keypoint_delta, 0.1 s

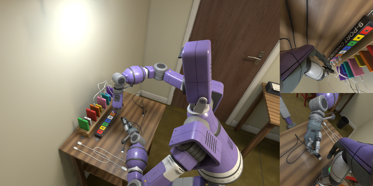R -63 859 798, 4 95 32, -11 32 -94, 16, tips 17 25 106, 17 69 108, 7 43 74, -10 41 65. L -34 923 759, -47 -27 84, -8 -93 -35, 0, tips 14 -48 122, 26 -60 127, 4 -43 120, -10 -44 55. Base. Camera 1049, 5 66 75, 100 -8 0

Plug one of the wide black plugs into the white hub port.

R500500500501499504500501496t500500500i500500500m500500500r500500499 L498499497506496501505504503t504477488i495521492m501505498 B500500500
